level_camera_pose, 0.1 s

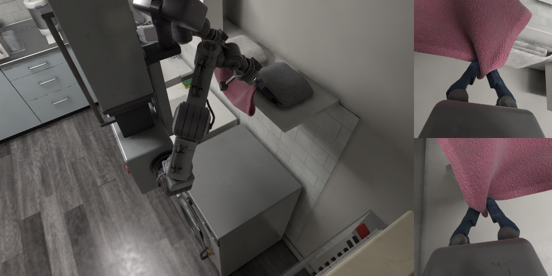R 136 585 723, 55 79 28, -46 0 89, 7. L 41 586 909, 55 79 28, -45 0 89, 7. Base. Camera 2241, -5 76 64, 100 7 0
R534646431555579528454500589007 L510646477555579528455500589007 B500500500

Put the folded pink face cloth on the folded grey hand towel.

R534646431555579528454500589004 L510646477555579528455500589006 B516467523
